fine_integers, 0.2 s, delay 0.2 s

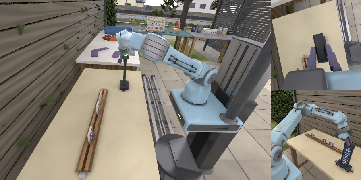R 522 -262 245, 0 -58 -81, -100 2 -1, 24. Camera 513 711 596, -8 -84 -54, -100 5 8
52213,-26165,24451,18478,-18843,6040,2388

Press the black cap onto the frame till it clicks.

52286,-26180,22146,18539,-18960,5967,1404
